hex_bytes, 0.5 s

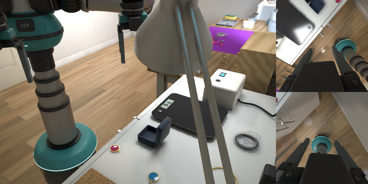R -362 270 525, 0 100 0, -99 0 -17, 80. L -19 261 640, 0 100 0, -98 0 -20, 63. Camera 457, -1 52 85, 100 3 0

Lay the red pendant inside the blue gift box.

800800800800800800000C43A5AAF28158655ED6CC
